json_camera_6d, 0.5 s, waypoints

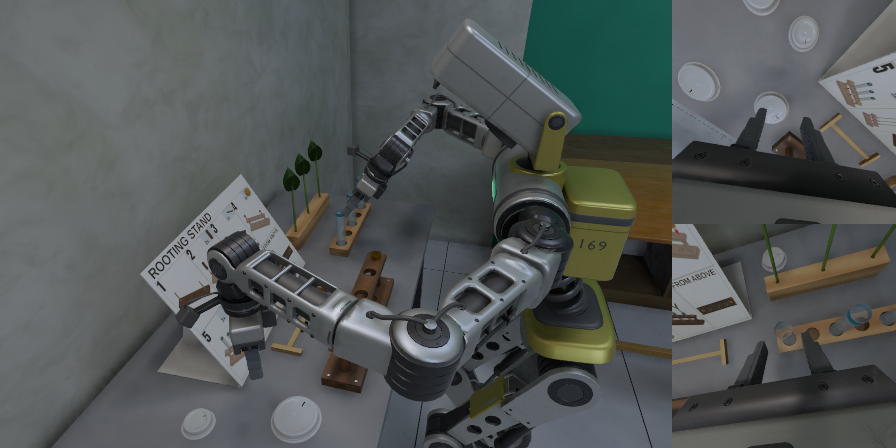R 36 -47 1185, -51 63 58, 30 -50 81, 48. L -136 226 736, 4 85 52, -21 -50 84, 48. Base. Camera 722, -4 -85 -52
{"right": {"position": [0.036, -0.047, 1.185], "rotation": [-0.805, -0.590, -0.070, 0.297, -0.502, 0.812], "gripper": 0.048}, "left": {"position": [-0.136, 0.226, 0.736], "rotation": [-0.976, 0.148, -0.162, -0.215, -0.500, 0.839], "gripper": 0.048}, "base": [0.000, 0.000, 0.000]}

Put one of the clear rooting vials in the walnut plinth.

{"right": {"position": [0.011, -0.019, 1.212], "rotation": [-0.804, -0.590, -0.068, 0.299, -0.501, 0.812], "gripper": 0.048}, "left": {"position": [-0.136, 0.226, 0.736], "rotation": [-0.976, 0.146, -0.160, -0.212, -0.501, 0.839], "gripper": 0.048}, "base": [0.000, 0.000, 0.000]}
